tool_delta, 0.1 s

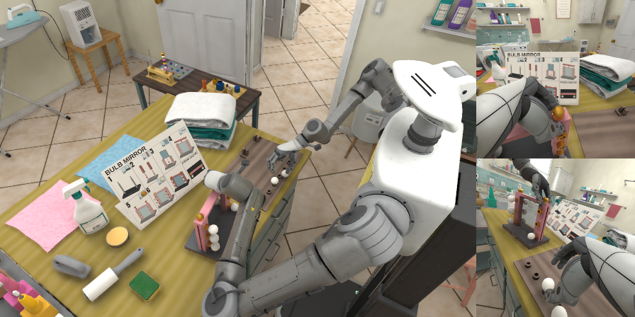R 178 1016 896, -18 93 -33, -98 -19 0, 51, tips 13 17 134, 26 84 135, 7 85 136, -11 43 71. L -65 910 751, 21 84 50, 92 0 -38, 24, tips 15 -30 134, 25 -70 135, 7 -70 135, -12 -47 60. Base. Camera 1120, 0 72 69, 100 1 0

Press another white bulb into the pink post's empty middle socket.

R484486490502512515499t500500500i500500500m500501500r500500500 L500500501500500500485t505457480i497522492m499522490r500500500 B500500500
